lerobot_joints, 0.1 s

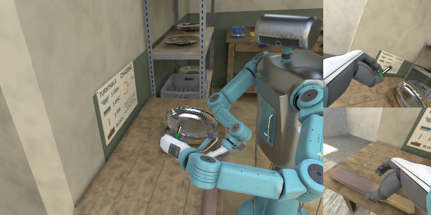R joints 65 -10 -93 91 10 -88 123, 419 194 69, 12 46 -88, 97 -25 0, 66, tips 15 6 124, 24 87 125, 6 87 125. L joints 60 60 -34 77 140 -63 -1, 562 285 340, -17 -93 -31, -95 24 -20, 6, tips 14 -34 123, 24 -54 125, 7 -55 125. Torso joints 243. Base. Camera 589 1011 811, 2 -90 -44, -100 1 -6
{"right_j1.pos": 64.7, "right_j2.pos": -10.0, "right_j3.pos": -92.7, "right_j4.pos": 91.3, "right_j5.pos": 10.0, "right_j6.pos": -88.2, "right_j7.pos": 123.5, "right_grip.pos": 69, "right_thumb_x.pos": 14.6, "right_thumb_y.pos": 6.1, "right_thumb_z.pos": 124.0, "right_index_x.pos": 23.8, "right_index_y.pos": 87.3, "right_index_z.pos": 125.3, "right_middle_x.pos": 6.0, "right_middle_y.pos": 87.5, "right_middle_z.pos": 125.4, "left_j1.pos": 59.8, "left_j2.pos": 59.9, "left_j3.pos": -33.7, "left_j4.pos": 77.5, "left_j5.pos": 140.4, "left_j6.pos": -62.5, "left_j7.pos": -0.6, "left_grip.pos": 6, "left_thumb_x.pos": 14.0, "left_thumb_y.pos": -33.5, "left_thumb_z.pos": 123.4, "left_index_x.pos": 24.5, "left_index_y.pos": -53.9, "left_index_z.pos": 125.0, "left_middle_x.pos": 6.6, "left_middle_y.pos": -55.5, "left_middle_z.pos": 124.6, "t1.pos": 243.0, "forward.pos": 0.0, "left.pos": 0.0, "turn_left.pos": 0.0}

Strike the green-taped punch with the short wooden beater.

{"right_j1.pos": 64.7, "right_j2.pos": -10.0, "right_j3.pos": -92.7, "right_j4.pos": 91.3, "right_j5.pos": 10.0, "right_j6.pos": -88.2, "right_j7.pos": 123.5, "right_grip.pos": 69, "right_thumb_x.pos": 14.7, "right_thumb_y.pos": 6.0, "right_thumb_z.pos": 124.0, "right_index_x.pos": 23.7, "right_index_y.pos": 87.5, "right_index_z.pos": 125.2, "right_middle_x.pos": 6.0, "right_middle_y.pos": 87.7, "right_middle_z.pos": 125.4, "left_j1.pos": 59.8, "left_j2.pos": 59.8, "left_j3.pos": -33.7, "left_j4.pos": 77.6, "left_j5.pos": 140.3, "left_j6.pos": -62.4, "left_j7.pos": -0.6, "left_grip.pos": 0, "left_thumb_x.pos": 14.0, "left_thumb_y.pos": -54.6, "left_thumb_z.pos": 115.4, "left_index_x.pos": 21.9, "left_index_y.pos": -44.0, "left_index_z.pos": 121.0, "left_middle_x.pos": 4.8, "left_middle_y.pos": -43.6, "left_middle_z.pos": 118.3, "t1.pos": 243.0, "forward.pos": -0.1, "left.pos": -0.3, "turn_left.pos": 0.0}
